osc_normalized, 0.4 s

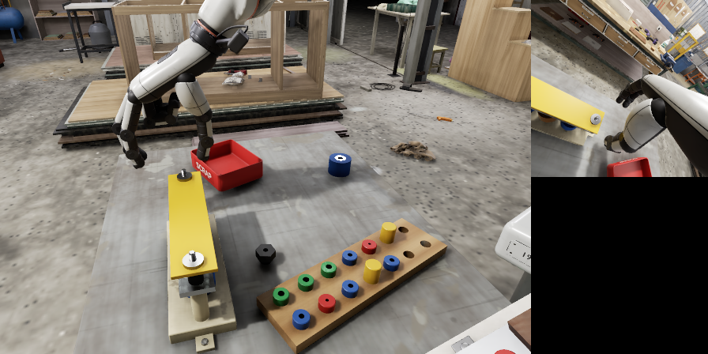R 641 -494 998, 1 -1 -100, 90 -43 1, 89, tips 21 14 177, 33 124 178, 9 123 178, -14 57 94, -30 55 85. Base. Camera 815 68 1284, -48 -71 -52, -83 56 -1

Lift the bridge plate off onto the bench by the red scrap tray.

[0.066, 0.245, 0.046, 0.002, 0.001, 0.039, -0.11, 0.000, 0.003, 0.000, 0.000, -0.028, 0.000, 0.000, -0.033, 0.000, 0.000, 0.000, 0.000, 0.000, 0.000, 0.000, 0.000, 0.000, 0.000]
